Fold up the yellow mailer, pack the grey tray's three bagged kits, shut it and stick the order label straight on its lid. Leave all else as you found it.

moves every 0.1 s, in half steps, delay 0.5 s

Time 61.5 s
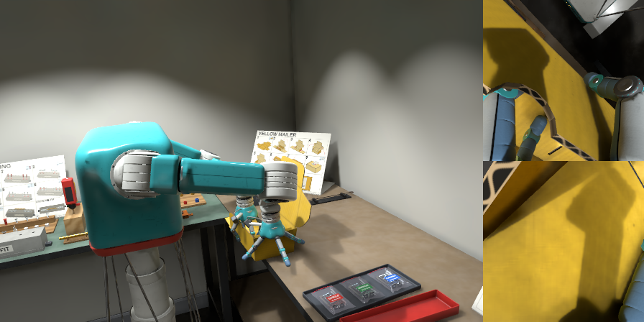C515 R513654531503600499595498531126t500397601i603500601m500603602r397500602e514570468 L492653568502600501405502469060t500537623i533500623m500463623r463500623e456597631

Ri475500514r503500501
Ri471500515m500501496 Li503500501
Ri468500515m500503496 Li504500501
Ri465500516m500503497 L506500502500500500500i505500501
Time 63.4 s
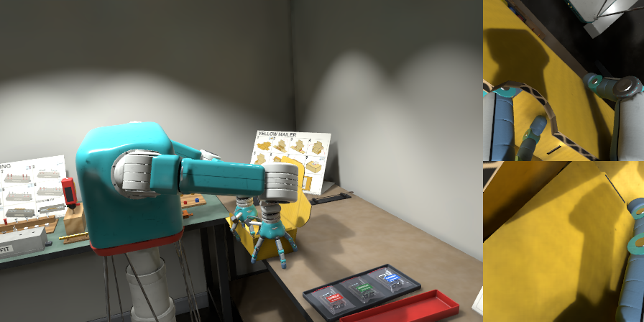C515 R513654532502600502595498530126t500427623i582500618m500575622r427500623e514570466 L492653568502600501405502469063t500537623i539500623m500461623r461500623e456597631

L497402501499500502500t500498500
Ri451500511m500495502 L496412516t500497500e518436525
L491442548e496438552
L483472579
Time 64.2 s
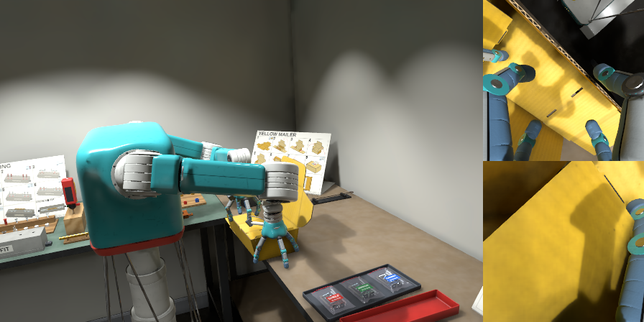C515 R515654532502600501595498532126t500427623i581500618m500574623r427500623e514570467 L490629571501600500405501468081t500548623i547500623m500454623r454500623e458583639

Ri452500511 L492510600
L504520597
Rt500500501 L517532593
L527542588
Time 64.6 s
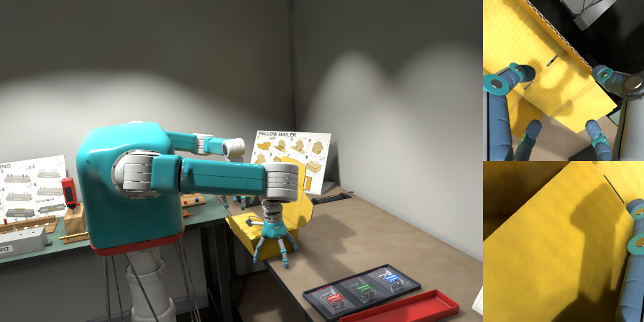C515 R515654532502600501595498532126t500427623i581500618m500573623r427500623e514570467 L484627592501600499405501468080t500547623i547500623m500454623r454500623e444580656

Rt500501501 L534548587e473514508
L533542574
Rm500495502 L518524540
L507506509
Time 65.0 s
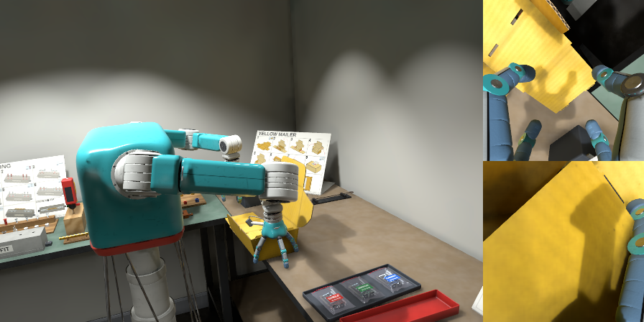C515 R515654532502600501595498532126t500427623i581500618m500573623r427500623e514570467 L483630614501600500405501468080t500547623i547500623m500454623r454500623e430577665

Rt500501500 L503500499
hold
hold
hold
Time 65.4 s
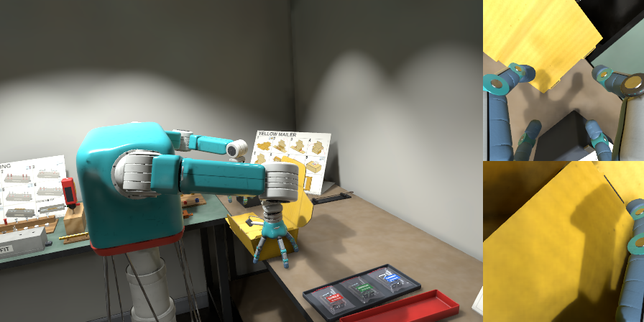C515 R515654532502600501595498532126t500427623i581500618m500573623r427500623e514570467 L489639631500600499405500468080t500547623i547500623m500454623r454500623e426579667

Rt500500499 L503500497
Rm500496501
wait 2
Ri453500511m500498501 Lt500508500i506500500m500494500r505500500
Rt500499500m500499501 Lt500506502i508500501m500493501r511500501
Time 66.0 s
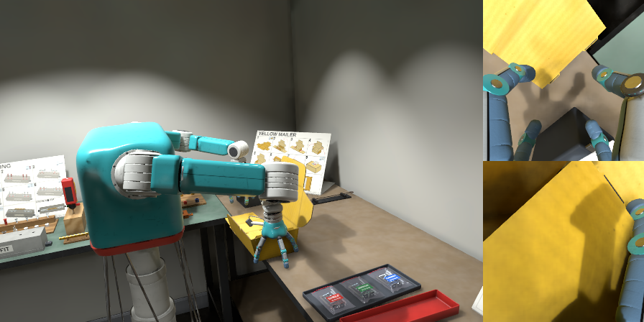C515 R515654532502600501595498532126t500428624i581500618m500572623r427500623e514570467 L489639631501600500405501468080t500547623i547500623m500454623r454500623e426579667

Lt500505502i517500498m500493501r507500503
Rm500499501 Lt500504502i517500497m500494501r514500499
Lt500507501i517500496m500494501r515500498
Lt500508500i517500495m500494501r516500497
Lt500509499i517500493m500494500r513500497
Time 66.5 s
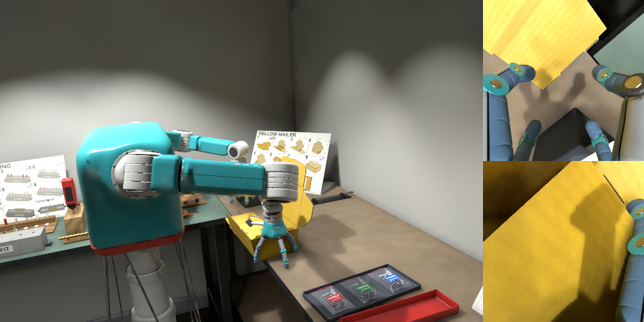C515 R515654532502600501595498532126t500429623i581500618m500571623r427500623e514570467 L489639631501600500405501468087t500551623i549500623m500451623r456500623e426579667

Lt500509499i514500494m500494500r512500497
Lt500508499i511500495m500494500r512500497
Lt500508498i508500496m500494499r511500497
Li507500497m500494499r511500497
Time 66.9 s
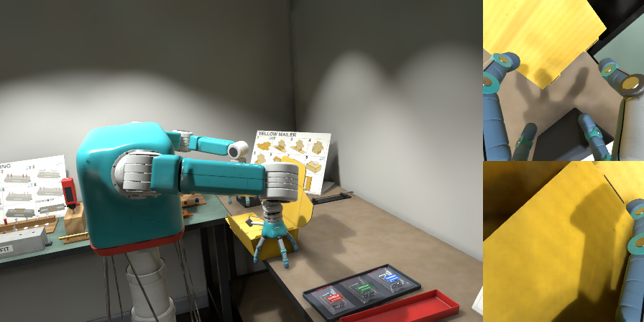C515 R515654532502600501595498532126t500428623i581500618m500573623r427500623e514570467 L489639631501600500405501468105t500560626i571500620m500441625r473500623e426579667

Li506500497m500494499r511500496
Rt500500501i453500512 L508504501500496500500t500500499i506500497m500495499r511500495
L535526510500484500500t500499500i506500496r511500494
Rm500497501 L561548516499472502500i506500495r510500494
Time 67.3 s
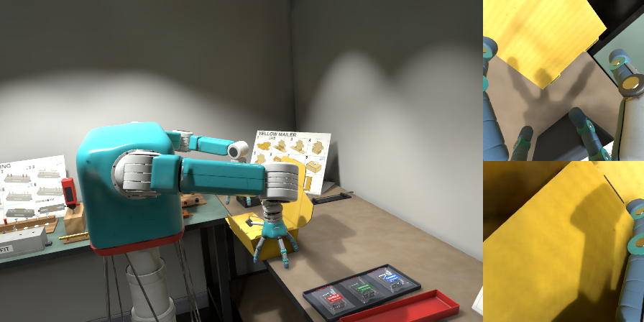C515 R515654532502600501595498532126t500428623i581500618m500573623r427500623e514570467 L489639631501600500405501468122t500570624i585500614m500435625r486500620e426579667

Rt500501500 L563548508500472500500i503500497r507500496
Ri452500512 L552536493500478500500i502500498
L535518471502488501500
L519504452
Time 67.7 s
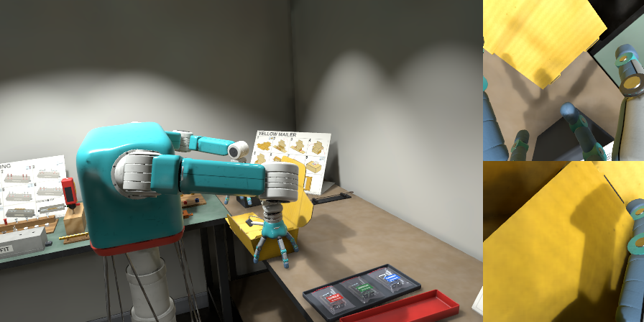C515 R515654532502600501595498532126t500427623i582500618m500573623r427500623e514570467 L490640631501600500406501466126t500573623i594500610m500428623r499500615e428580665

Ri451500512 L486492449
L457486452
Ri451500511m500499501 L449484445i502500499
L460486432i503500498
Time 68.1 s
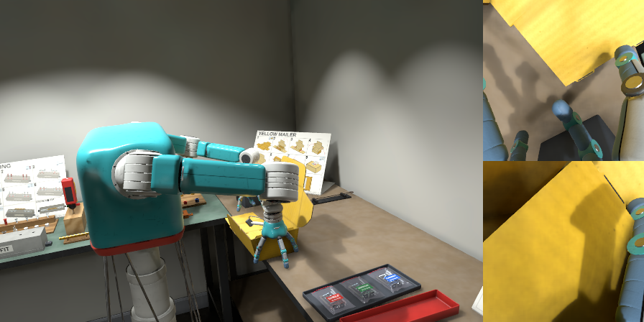C515 R515654532502600501595498532126t500428624i582500618m500572623r427500623e514570467 L502649631500600499414499449126t500572623i597500607m500428623r507500611e437586658

Rt500499499i450500511 L488490424i503500497
L516496422i502500498
L544502434i502500498
Ri452500511m500497501 L557508456500502500500i504500496
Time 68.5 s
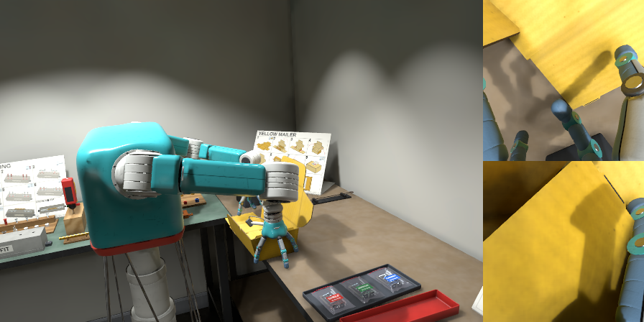C515 R515654532502600501595498532126t500428624i582500618m500572623r427500623e514570467 L497648621500600500414500448126t500572623i597500607m500428623r507500610e436588658

L525502512500512500500i503500497e509488499
Rt500499500 L481494568498524499500
L456490594498528499500
L446494586500524500500
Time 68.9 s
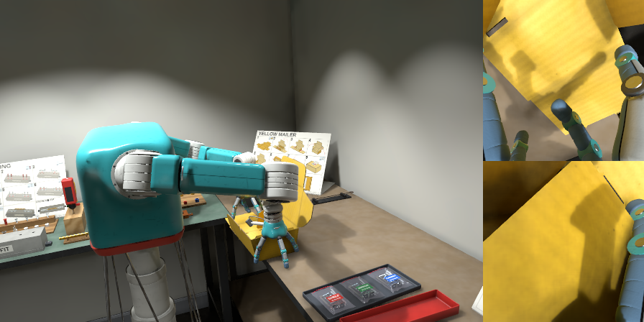C515 R515654532502600501595498532126t500428623i581500618m500573623r427500623e514570467 L496646605500600500414500449126t500572623i597500608m500428623r507500610e443591651

L430500562500514500500
L412508538
L401512521
L402510508
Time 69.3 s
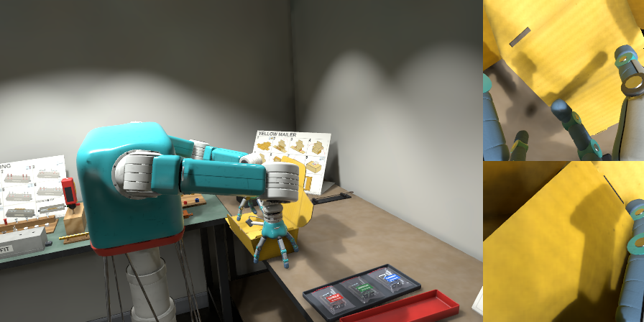C515 R515654532502600501595498532126t500428623i581500618m500572623r427500623e514570466 L498646611500600499409500459126t500572623i600500605m500428623r507500610e438587657

L411508492
Rt500501500 L426508475
L463504453
L504500441
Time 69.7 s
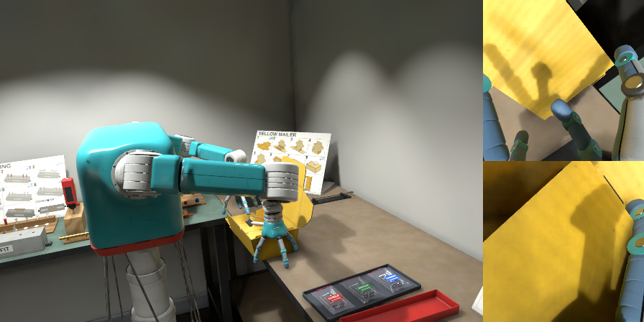C515 R515654532502600501595498532126t500427623i581500618m500573623r427500623e514570467 L480647623501600499405501467126t500572623i600500605m500428623r507500610e421583667

L544496461
L570490487e558506478
L580488489
L578490473
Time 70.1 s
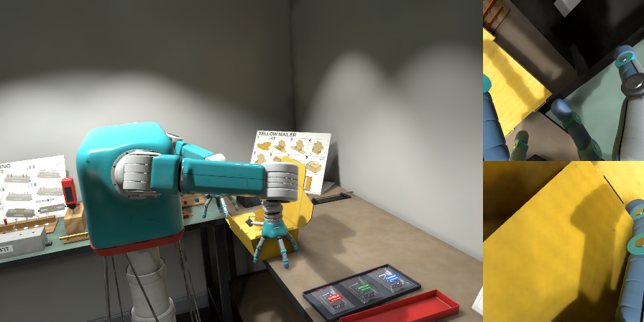C515 R515654532502600501595498532126t500428623i581500618m500573623r427500623e514570467 L462649620501600499406501467126t500572623i600500605m500428623r507500610e412584669

Rt500499500i453500511m500498500 L563492450
L541496430i500500499
L511502420
L488504424i499500500
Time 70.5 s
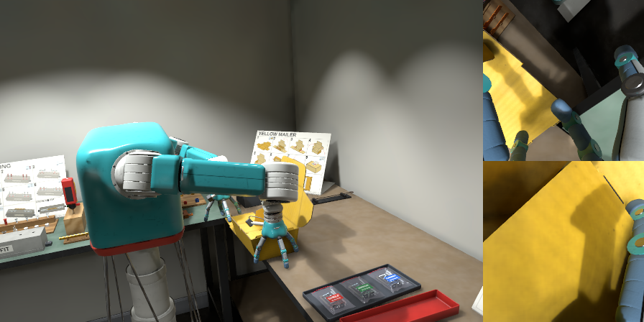C515 R515654532502600501595498532126t500429623i581500618m500573623r427500623e514570467 L472648613501600499406500467126t500572623i599500606m500428623r507500610e424587665

Rm500501500 L486502454i498500501
Li501500499
Li504500496
L502500501i505500496
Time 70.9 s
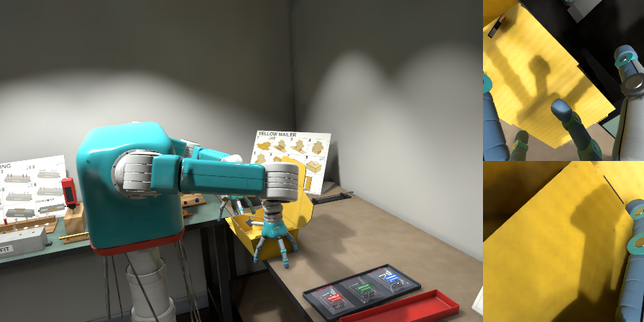C515 R515654532501600501595498532126t500428623i581500618m500571623r427500623e514570467 L483647601501600499406500467126t500572623i597500608m500428623r507500610e437592655

hold
hold
Li504500496
L502500501i504500496
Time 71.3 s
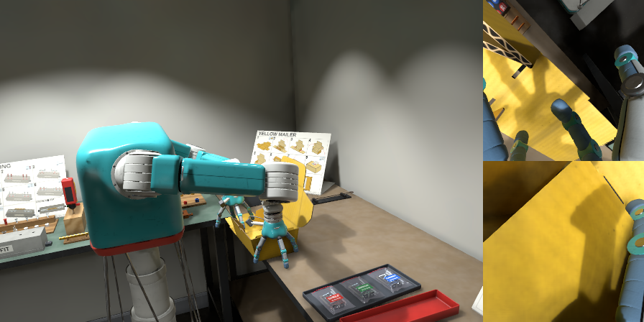C515 R515654532501600501595498532126t500428623i581500618m500572623r427500623e514570467 L480648593501600499406501467126t500572623i595500609m500428623r507500610e439594653

hold
Rm500501500
hold
Li502500498
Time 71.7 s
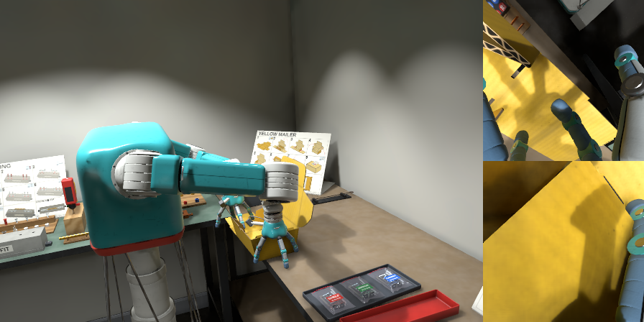C515 R515654532501600501595498532126t500428623i581500618m500572623r427500623e514570467 L480648593501600499406500467126t500572623i598500606m500428623r507500610e439594653

L514500519i501500499
Ri454500511m500499501 L533502552i501500500
L538498567494498500500i499500501
L528490554483498495500i498500502
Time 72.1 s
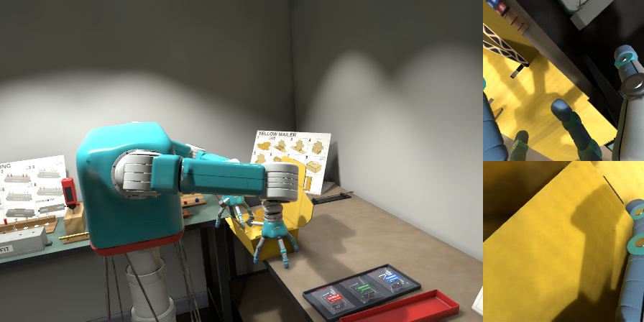C515 R515654532501600501595498532126t500428623i581500618m500573623r427500623e514570467 L480648593501600499406500467126t500572623i599500605m500428623r507500610e438594653

Rm500498501 L516486536474500490500i500500499
Rm500497501 L508486523468500487500
L506486511466500488500i504500496
Rm500497501 L508490501466500488500
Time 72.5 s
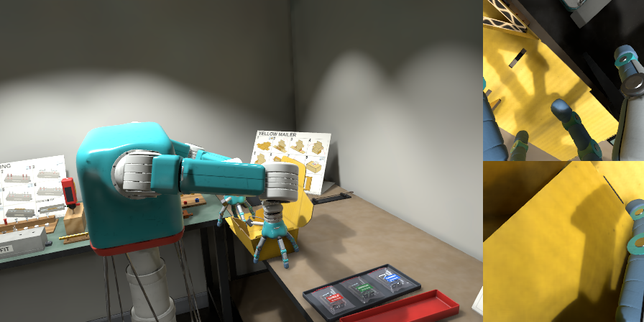C515 R515654532501600501595498532126t500428623i581500618m500574623r427500623e514570467 L484648600501600499406500467126t500572623i601500604m500428623r507500610e436591656

L510492496468500489500
Rt500501501 L513496490468500489500i501500499
Rm500498501 L514498486466500488500
L515498484466500488500i499500501e474518500
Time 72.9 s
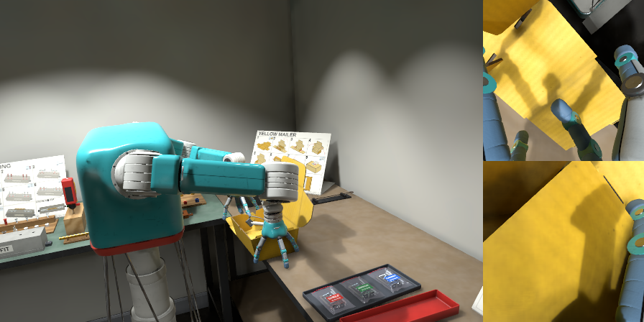C515 R515654532502600501595498532126t500427623i581500618m500574623r427500623e514570467 L487645607508597479406500466126t500572623i597500608m500428623r507500610e425590663

Rt500501500 L515498484466500488500
Ri454500512 L516498483466500488500
L512500486473500491500i499500501
Rm500497501
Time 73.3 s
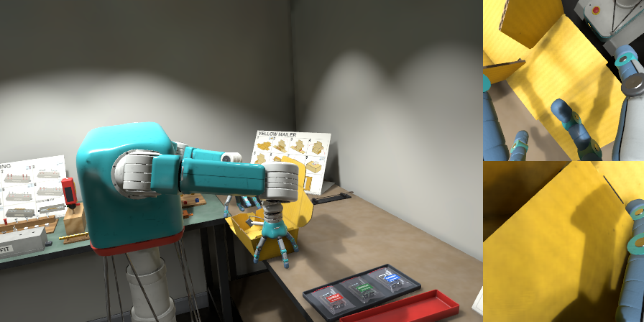C515 R515654532501600501595498532126t500427623i581500618m500573623r427500623e514570467 L489644605516588455406500466126t500572623i600500604m500428623r507500610e417593664

Rt500499499i453500512
hold
hold
Ri452500511 Lt500512494m500487493r492500507
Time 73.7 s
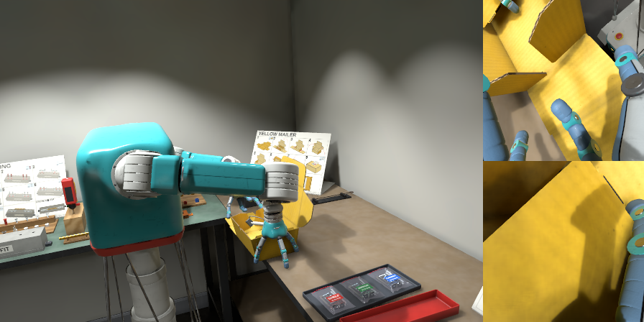C515 R515654532502600501595498532126t500429624i582500618m500573623r427500623e514570467 L492643601523573435406500467126t500572623i599500605m500428623r507500610e413598663

Rm500499500 Lt500521487m500484491
Rt500499500i451500511 Lt500519488m500485491r493500507
Lt500512491m500487491r494500505
L503500499r495500505
Lr495500504
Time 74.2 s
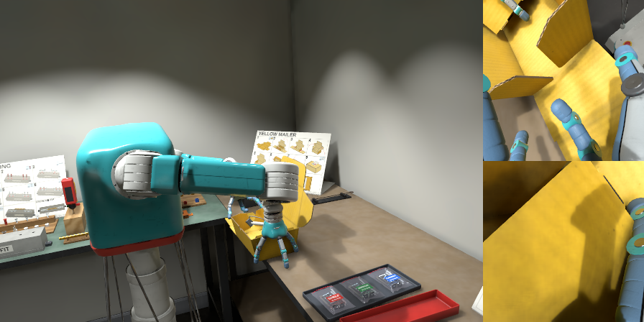C515 R515654532502600501595498532126t500428623i582500618m500572623r427500623e514570467 L492643601524570433406500467126t500573623i599500606m500427623r507500611e413598663

Lt500499500r496500503
Rm500501500
Lr499500501
hold
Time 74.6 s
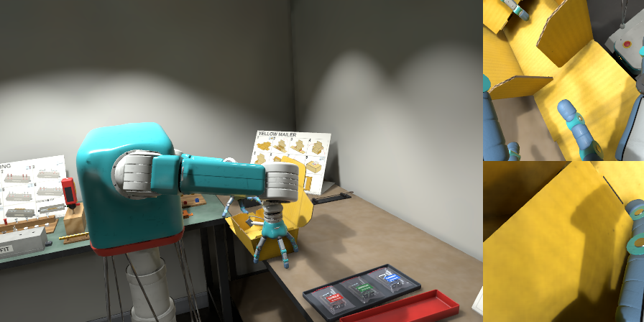C515 R515654532501600501595498532126t500428623i580500619m500572623r427500623e514570467 L492643601524570433406500467126t500594610i599500606m500409613r498500619e413598663

hold
L512500477496500499500
L519502452491500496500
Rt500501500 L523502442489500496500
L523502442491498496500
L521502442490500498500
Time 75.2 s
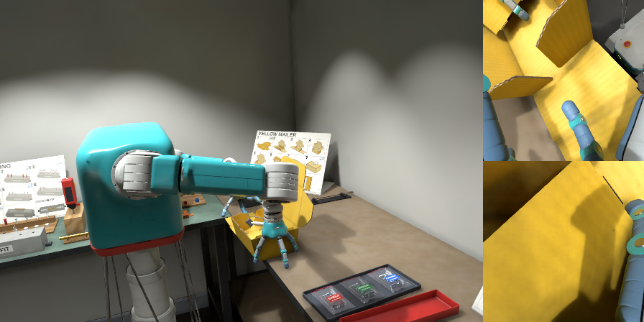C515 R515654532501600501595498532126t500427623i580500619m500573623r427500623e514570467 L492643601524571433406500467126t500594609i599500606m500406610r493500623e413598663

L522502446490500498500
Rt500499500 L515500467494500498500
hold
hold
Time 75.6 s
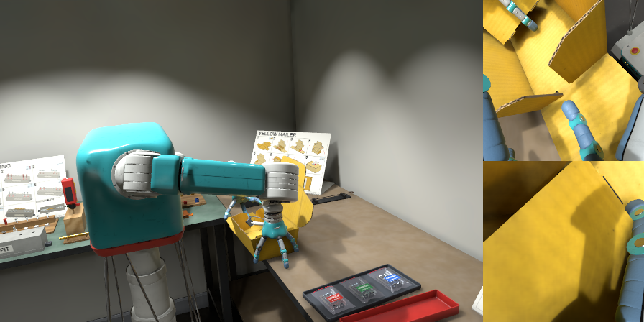C515 R515654532501600501595498532126t500428623i580500619m500573623r427500623e514570467 L496643591526565429406501466126t500594609i599500606m500406610r493500623e417604658

Rm500499501 Lt500499502m500501500
Lt500498503m500505503
Lt500485511m500516511
Lt500481512m500516510
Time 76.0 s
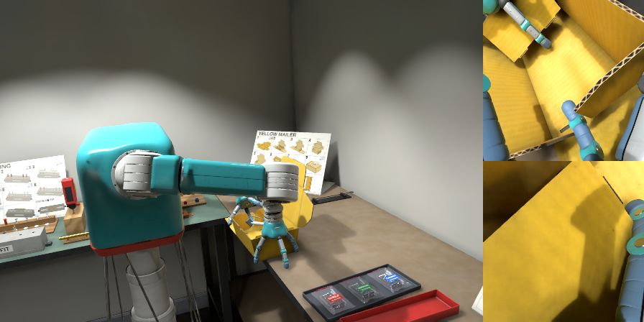C515 R515654532501600501595498532126t500428623i580500619m500573623r427500623e514570466 L499644582527561426406500466126t500594609i599500606m500405610r493500623e420607654

Lt500481512m500516510
Rm500497501 Lt500479511m500516509
Lt500481509m500517509
Rm500497501 L501502492
Lm500517509
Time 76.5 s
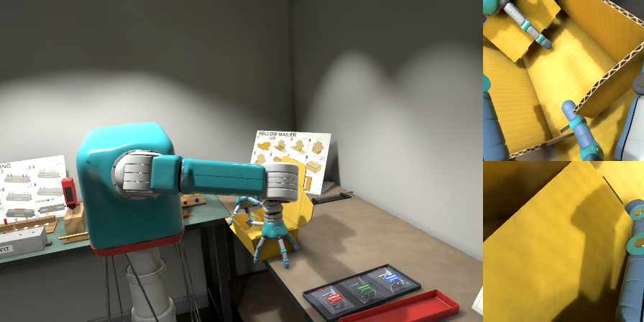C515 R515654532501600501595498532126t500428623i580500619m500574623r427500623e514570466 L499643583527561425406500467126t500587615i599500606m500410613r493500623e420607654

Lm500518509
hold
hold
Ri497500502
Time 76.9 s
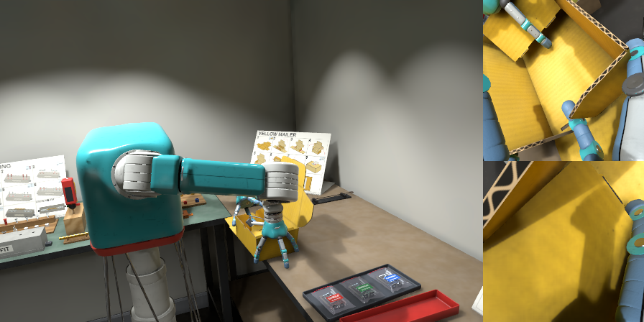C515 R515654532501600501595498533126t500428623i580500619m500573623r427500623e514570466 L499643583526561425406500467126t500580620i599500606m500411614r493500623e420607654

Ri515500490
Ri515500489
Ri510500492
Ri506500495
Ri504500496m500499500
Ri502500498
Ri499500501
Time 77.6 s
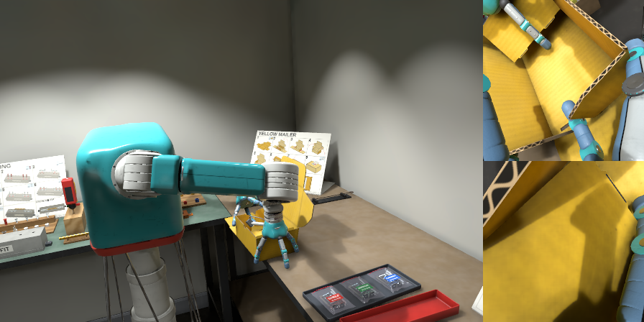C515 R515654531502600499595498532126t500428623i592500612m500572624r427500623e514570467 L499643583526561425406500467126t500580620i599500606m500411614r493500623e420607654

hold
hold
R499522493495500502500
R500512496
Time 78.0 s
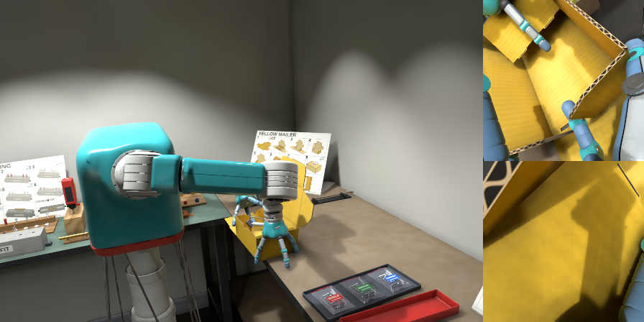C515 R515654531503600497595498532126t500428623i599500606m500571624r427500623e514569468 L499643583526561425406500467126t500580620i599500606m500412614r493500623e420607654

R498504499497500503500
R497494503501498503500i498500502 Lm500511506
R496486505 Lt500485506m501508504
R495480507502498501500 Lm501509504
R494476509504498501500 Lm501510504r501500499
R494476509504498501500 Lm501510504r502500499
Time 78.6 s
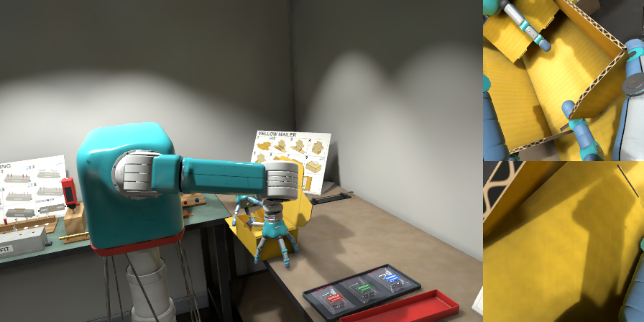C515 R516654531502600496595499532126t500428623i599500606m500570624r427500623e514569468 L499643582526561425406500467126t500579621i599500606m500419618r493500623e420607654

R494482509 Lt500484506m501510504
hold
hold
hold
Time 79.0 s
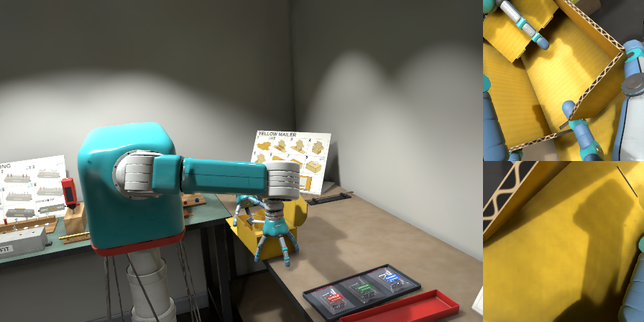C515 R515651531500600499595500532126t500428623i597500607m500571624r427500623e515568466 L499643582526561425406500467126t500578621i599500606m500420619r493500623e420607655

Lt500508495m500498499r493500500
Lt500512492m500497498
Lt500514490m500497498r493500500
Lt500508494m500501500r493500499
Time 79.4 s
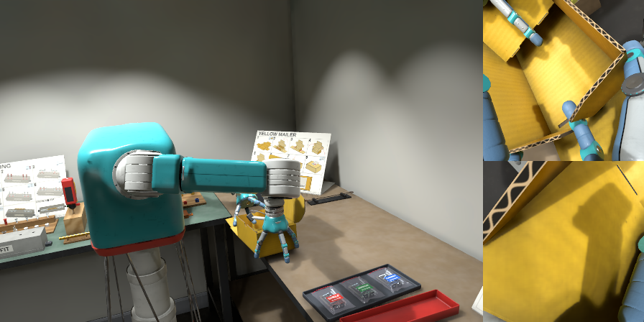C515 R516650531500600499595500532126t500428623i597500607m500571624r427500623e515567466 L499643583526561425406500467126t500578621i599500606m500422619r493500623e420607655

Ri498500501 Lt500497503m500506504r493500499
Ri497500502 Lt500487509m500510506r491500500
Ri497500502 Lt500484511r489500502
hold
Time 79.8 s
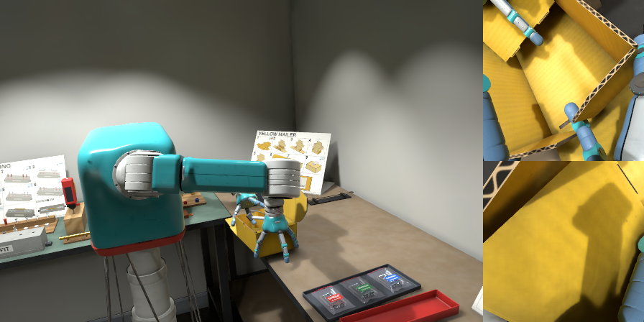C515 R515650532500600499595500532126t500428623i597500607m500571624r427500623e515567466 L500644582527561426406500466126t500590613i599500606m500416615r487500623e420607654

Ri499500500
Ri502500498m500499500
Ri504500497 Lt500495503
hold
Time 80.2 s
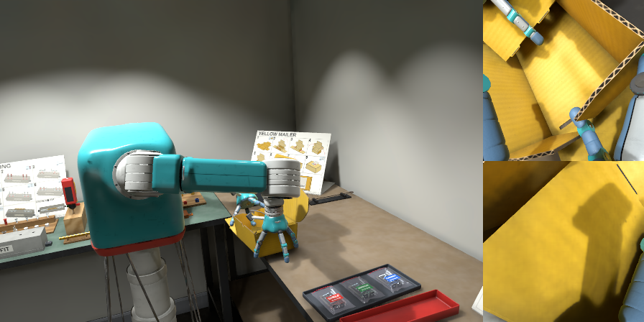C515 R515650532500600499595500533126t500428623i595500609m500571624r427500623e515567466 L499644582527561426406500466126t500585617i599500606m500418617r476500623e420607654

hold
hold
Rt500502501i497500503m500497501r502500501
Rt500525508i484500512m500485505r510500504
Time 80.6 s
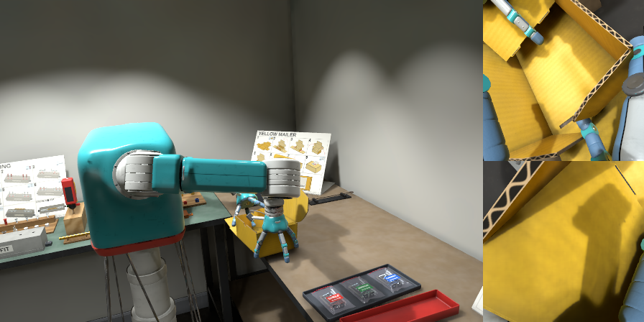C515 R515650531500600499595500533126t500428623i595500609m500571623r427500623e515567466 L499643582526561426406500466126t500583618i599500606m500418617r473500624e420607654

Rt500553507i453500524m500464508r529500508
Rt500575495i438500522m500454507r548500507
Rt500576478i435500512m500463503r546500503
Rt500547480r531500500 Lt500498501
